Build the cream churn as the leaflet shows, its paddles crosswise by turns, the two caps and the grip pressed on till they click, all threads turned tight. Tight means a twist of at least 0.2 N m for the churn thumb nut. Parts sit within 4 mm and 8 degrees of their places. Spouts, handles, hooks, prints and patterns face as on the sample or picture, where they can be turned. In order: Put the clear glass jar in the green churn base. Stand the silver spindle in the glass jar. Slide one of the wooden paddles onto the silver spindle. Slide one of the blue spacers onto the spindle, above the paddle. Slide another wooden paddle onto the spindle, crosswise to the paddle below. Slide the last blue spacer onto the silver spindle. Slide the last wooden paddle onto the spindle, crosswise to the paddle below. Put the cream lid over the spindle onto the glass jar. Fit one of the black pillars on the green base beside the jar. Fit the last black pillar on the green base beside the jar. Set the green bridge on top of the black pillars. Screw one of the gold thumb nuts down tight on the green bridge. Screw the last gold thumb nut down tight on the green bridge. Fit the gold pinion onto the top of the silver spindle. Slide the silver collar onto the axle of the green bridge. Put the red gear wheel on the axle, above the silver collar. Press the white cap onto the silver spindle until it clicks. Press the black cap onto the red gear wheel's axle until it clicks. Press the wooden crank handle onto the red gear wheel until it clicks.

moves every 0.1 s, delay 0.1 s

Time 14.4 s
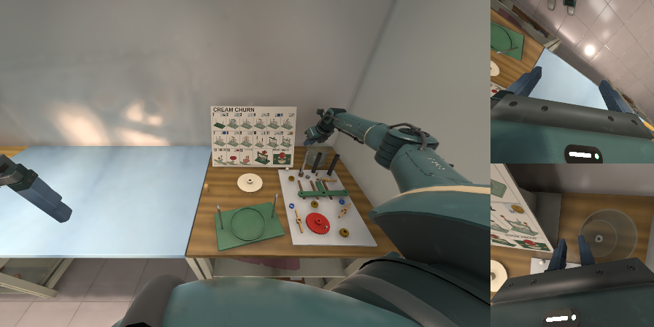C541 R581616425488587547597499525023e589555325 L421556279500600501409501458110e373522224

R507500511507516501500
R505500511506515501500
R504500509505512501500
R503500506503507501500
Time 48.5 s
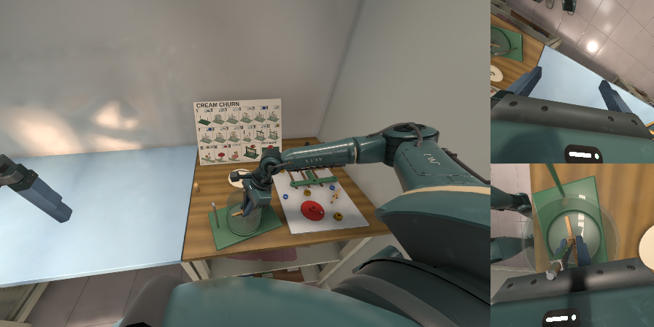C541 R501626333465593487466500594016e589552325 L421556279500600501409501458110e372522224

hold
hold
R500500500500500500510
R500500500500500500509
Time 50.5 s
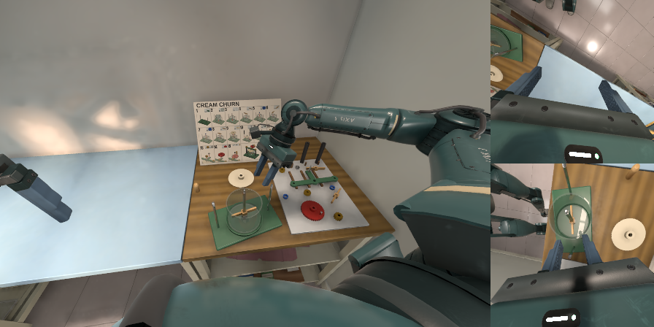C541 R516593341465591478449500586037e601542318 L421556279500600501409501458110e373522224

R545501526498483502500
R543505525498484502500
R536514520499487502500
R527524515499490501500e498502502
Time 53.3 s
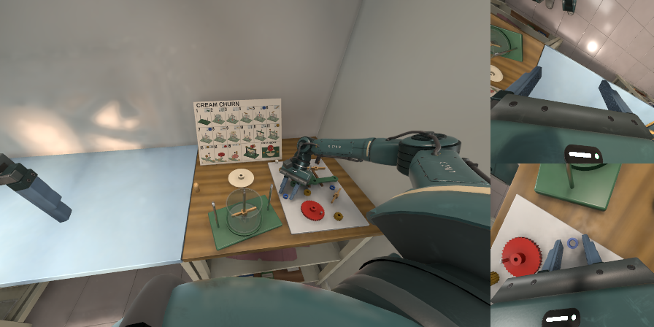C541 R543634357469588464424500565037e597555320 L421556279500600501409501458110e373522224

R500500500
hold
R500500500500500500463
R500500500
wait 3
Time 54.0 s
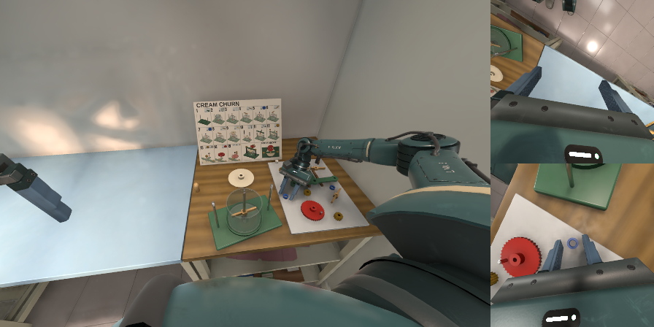C541 R543635357469588464424500565037e597555320 L421556279500600501409501458110e373522224

hold
hold
hold
hold
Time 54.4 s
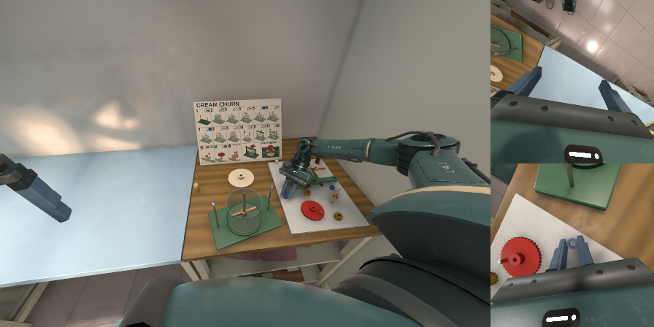C541 R543635357469588464424500565020e597555320 L421556279500600501409501458110e373522224

hold
R500492500
R500483500
R500469500
R500459500e509482496
R497452499
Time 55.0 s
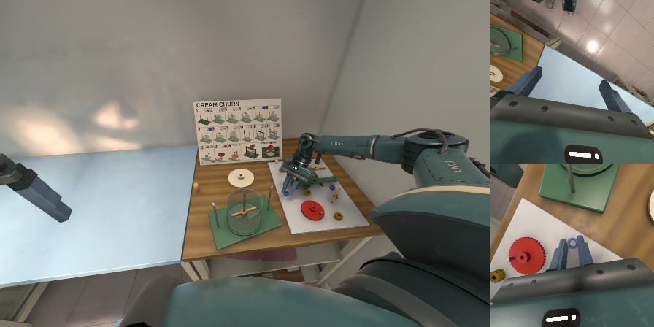C541 R543628356469588464424500565020e599553319 L421556279500600501409501458110e373522224

R493451496500499500500
R484453492499497500500
R475457487499494500500
R466464483500493500500
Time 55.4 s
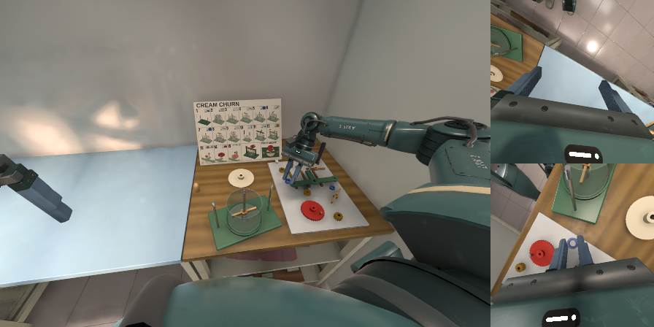C541 R539609355470588464423500564020e602546317 L421556279500600501409501458110e372522224

R462469480500492500500
R460473479499492500500
R459474479499491500500e479491516
R460474480500491501500
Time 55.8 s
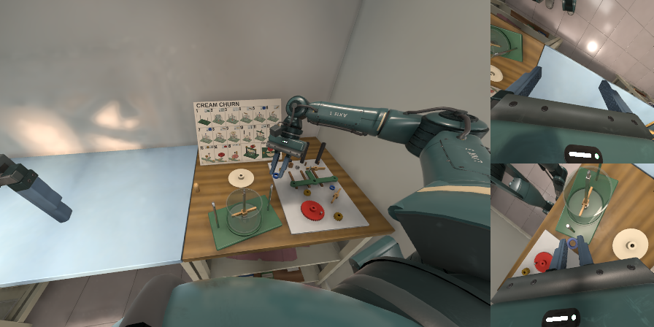C541 R525595347474588460417501555020e596543322 L421556279500600501409501458110e372522224

R460475479500492501500
R464487481500493501500
R470502484500494500500
R482513491500496500500
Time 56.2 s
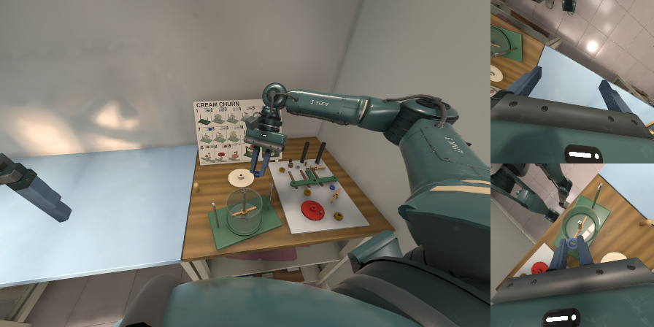C541 R510586339478588458411500546020e586540328 L421555279500600501409501458110e373522224

R493516496
R499511500
hold
hold
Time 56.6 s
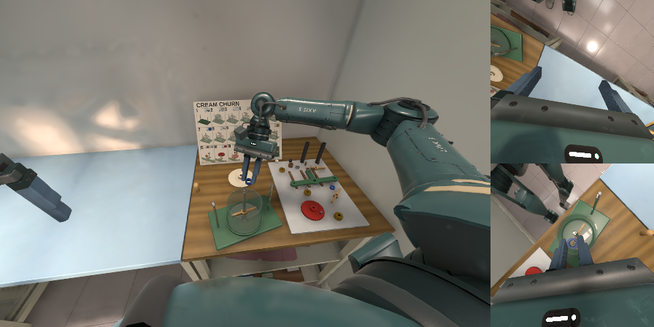C541 R504591336481588457409500542020e583542330 L421555279500600501409501458110e372522224

R500500500
hold
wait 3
R496503494
R492505488
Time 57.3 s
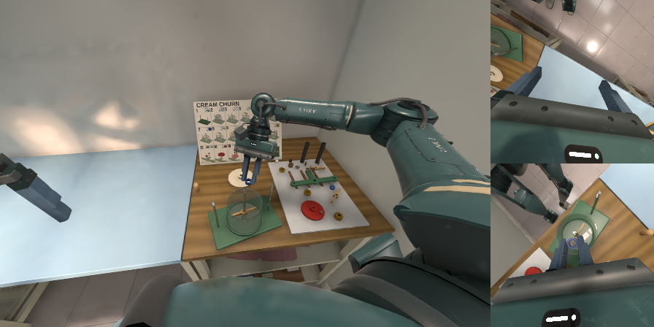C541 R504591336480588457409500542020e583542330 L421555279500600501409501458110e373522224

R491505488
R494503493
R497506496
R499510498
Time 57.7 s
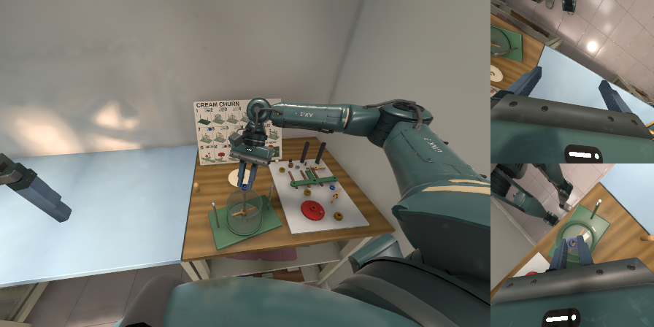C541 R500593332481588457409500542020e581543330 L421555279500600501409501458110e373522224

R500514500
R500516501e500502500
R500524500
R500531500
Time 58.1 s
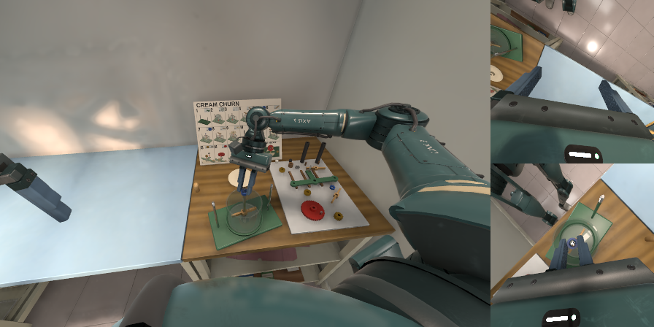C541 R500599332481588457409500542020e581544330 L421555279500600501409501458110e373522224

R500537500
R500537500
R500535499
R501530499
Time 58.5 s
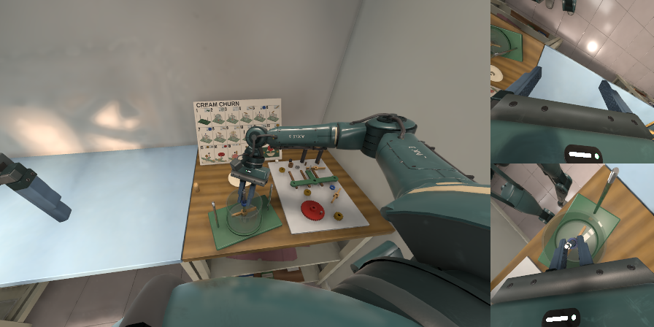C541 R500614332481588457409501542020e580550330 L421555279500600501409501458110e373522224

R501522500
R500515500
R500507500
hold
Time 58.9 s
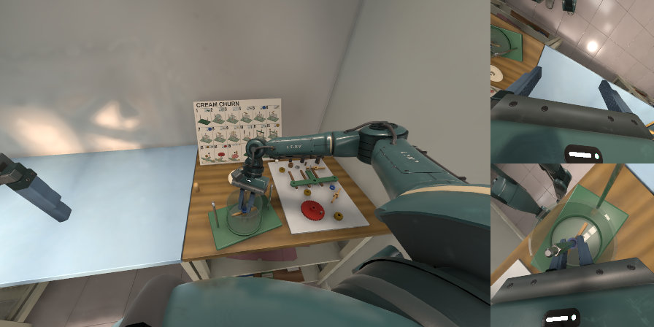C541 R500622332481588457409500542020e579554330 L421555279500600501409501458110e373522224

hold
R500500500
R500500500500500500510
R500500500500500500509
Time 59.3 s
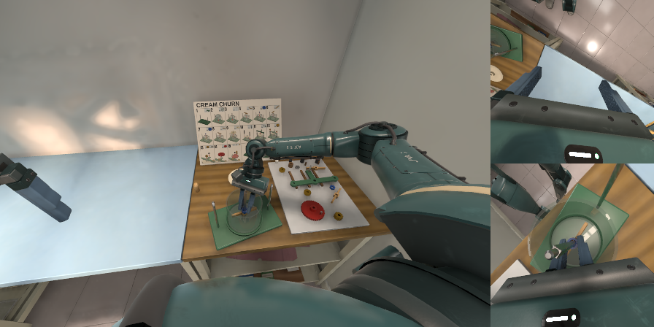C541 R500623332481588457409500542020e579554330 L421555279500600501409501458110e373522224

hold
hold
hold
hold
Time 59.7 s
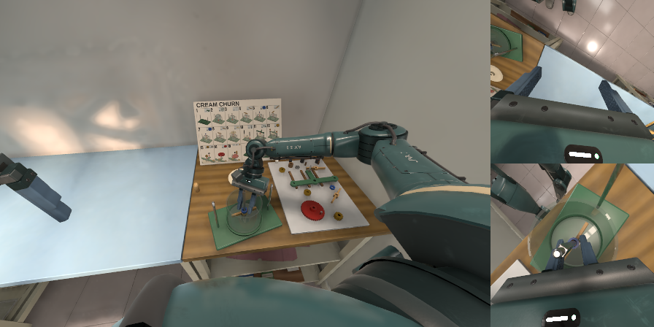C541 R500623332481588457409500542029e579554330 L421555279500600501409501458110e373522224

hold
R500492500500500500505
R500482500
R500467501
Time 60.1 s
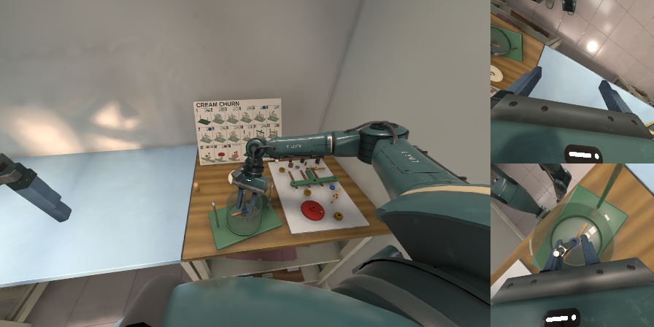C541 R500621332481588457409500542034e579554330 L421555279500600501409501458110e373522224

R500456501e504480501
R500448501e504476501
R501447500
R510451503499501500500
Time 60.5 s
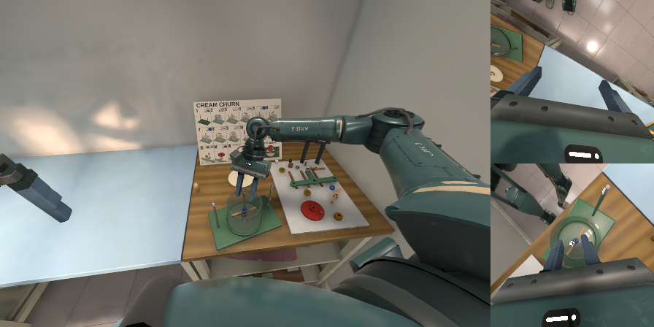C541 R500605332480588458409500542034e581547330 L421556279500600501409501458110e373522224

R522459506499502500500
R537480510499503500500
R547501513499504500500
R551514514499505500500
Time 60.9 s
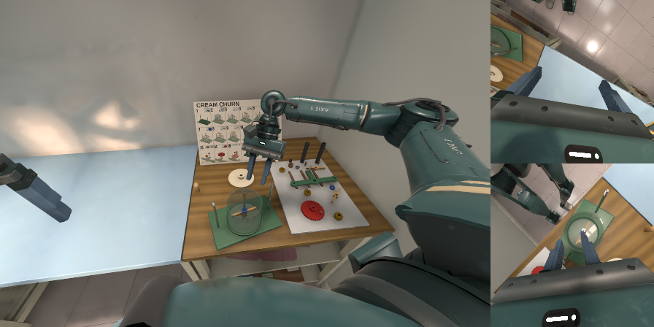C541 R511589335479588458411500545034e588541327 L421555279500600501409501458110e373522224

R551518514499505500500
R551519513500505500500
R550519513500505500500
R551518514500505500500
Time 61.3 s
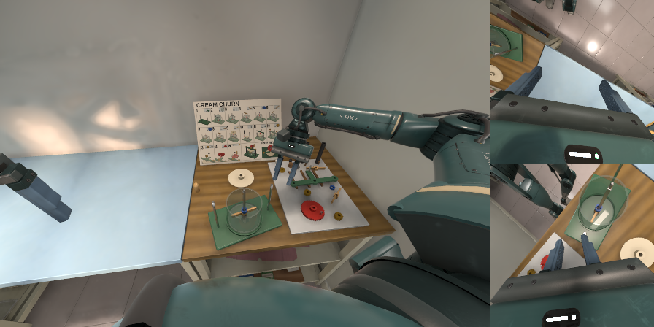C541 R533596340475588459414500552034e602543317 L421555279500600501409501458110e373522224

R550518514499504500500
R551518514499505500500
R550518514500505500500
R551518514500505500500
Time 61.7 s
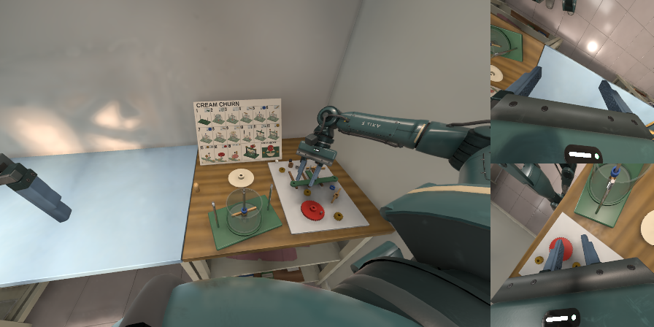C541 R554604346471587460418500558034e610544308 L421555279500600501409501458110e373522224

R550518514500504500500
R550519514499505500500
R550519514499505500500e501500500
R550519513500505499500e499500501
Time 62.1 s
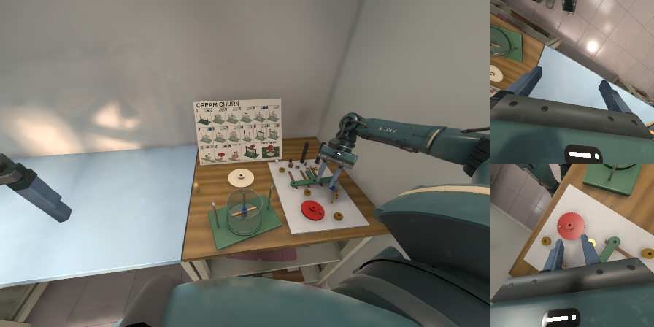C541 R572610351468586461422499562034e614545304 L421555279500600501409501458110e373522224

R546519513500504500500e495503507
R537526510500503500500
R526530508500502500500
R514529504
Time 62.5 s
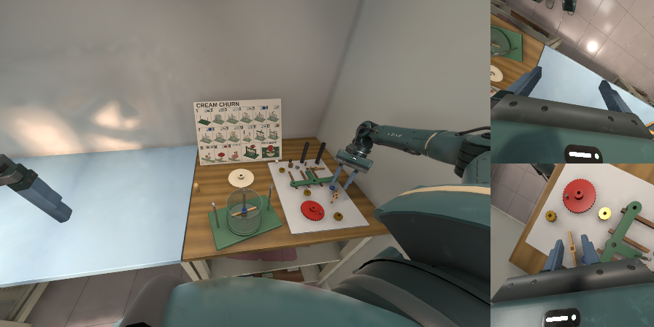C541 R591619356465586463426499567034e612546307 L421556279500600501409501458110e372522224

R506522501500501499500
R501512500
hold
hold
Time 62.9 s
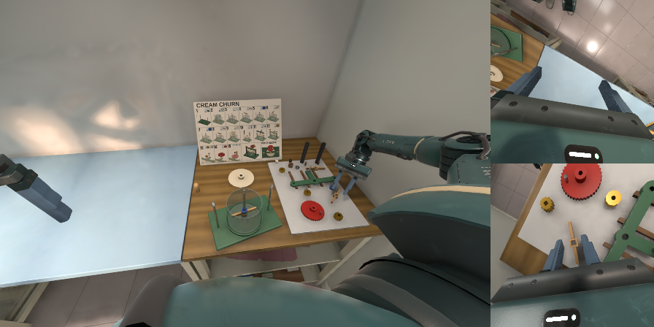C541 R595628357465586463427500568034e609550310 L421556279500600501409501458110e372522224

hold
R500500500
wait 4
R500507500501500500500
R500514500
R500517499
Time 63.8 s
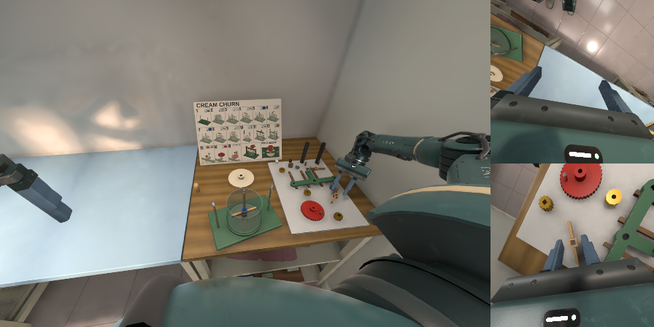C541 R595630357465587464427499568034e609550310 L421556279500600501409501458110e373522224

R500514499
R501509500
hold
hold
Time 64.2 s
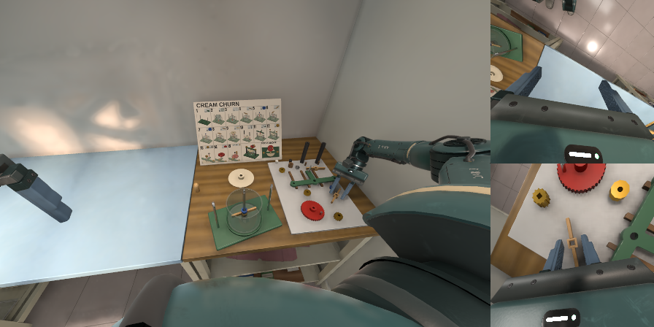C541 R595635357465587464427499568034e607552311 L421556279500600501409501458110e372522224

hold
R500499500500500500466
hold
hold
hold
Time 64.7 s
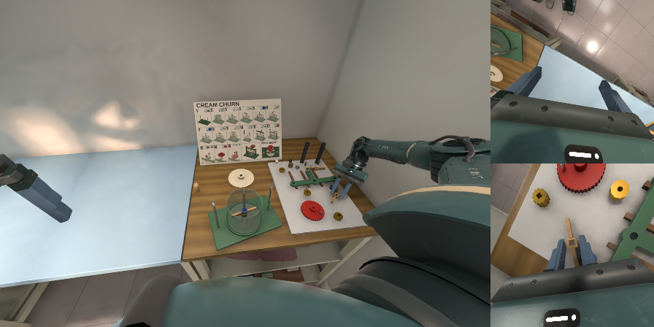C541 R595635357465587464427499568021e607553311 L421556279500600501409501458110e373522224

hold
hold
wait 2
R500492500
R498482500500499500500
